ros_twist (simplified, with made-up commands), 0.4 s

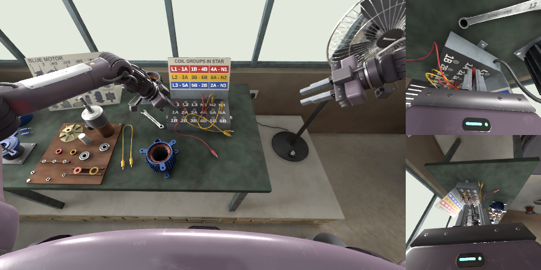R 508 -286 255, 28 61 -74, -96 10 -28, 24. L 636 147 71, 28 -47 -84, 86 51 0, 7. Base. Head 2 55. Camera 122 -1 590, 58 2 -82, 4 -100 0

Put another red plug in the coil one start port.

right_twist: {linear: {x: 0.004, y: 0.002, z: -0.002}, angular: {x: 0.00, y: 0.00, z: 0.00}}
right_gripper: {position: 0.024}
left_twist: {linear: {x: 0.016, y: -0.020, z: 0.058}, angular: {x: -0.13, y: -0.07, z: -0.01}}
left_gripper: {position: 0.000}
cmd_vel: {linear: {x: 0.000, y: 0.000}, angular: {z: 0.002}}
head: {pan: 0.00, tilt: 0.00}
